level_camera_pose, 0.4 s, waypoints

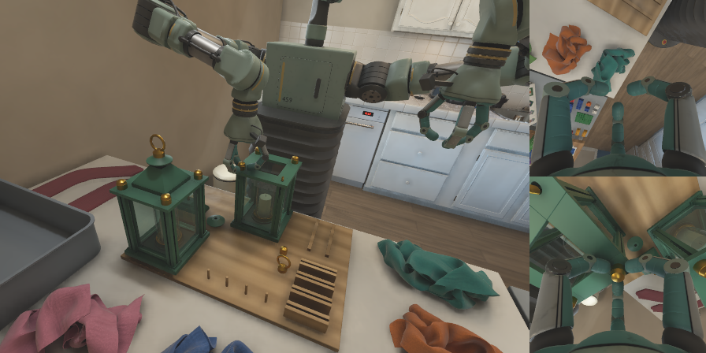R -31 324 593, 0 100 0, -100 0 2, 24, tips 0 -20 132, 17 10 133, -17 10 133. L 386 169 488, 0 100 0, -57 0 82, 29, tips 0 23 133, 19 -11 133, -20 -11 133. Base. Camera 530, 5 50 87, 100 -9 0
R492581398500600500400500502024t500500500i500500500m500500500 L596542372500600500443500582029t500500500i500500500m500500500 B500500500

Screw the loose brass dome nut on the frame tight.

R492581398500600501439500421023i499500500
